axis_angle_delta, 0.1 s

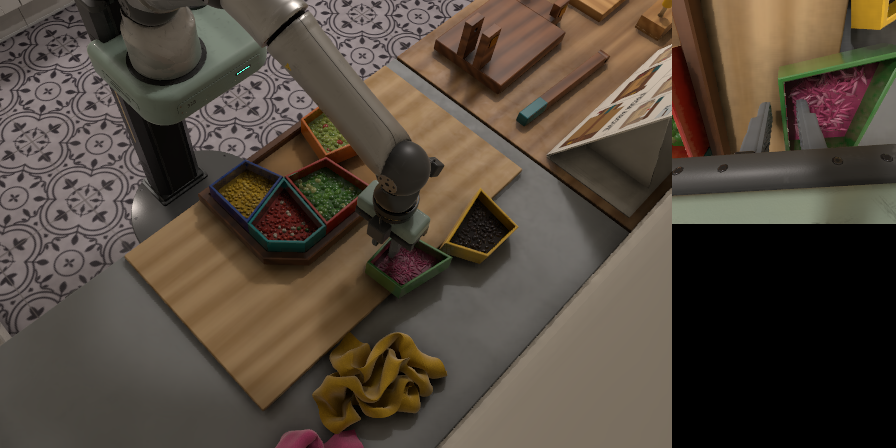R 667 -2 911, 0 0 -100, 100 10 0, 24. Base. Camera 943 -435 1845, -34 37 -87, 70 72 3

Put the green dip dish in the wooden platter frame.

position: 0.0 0.0 0.0; gripper: 0.0
base: 0.0 0.0 0.0
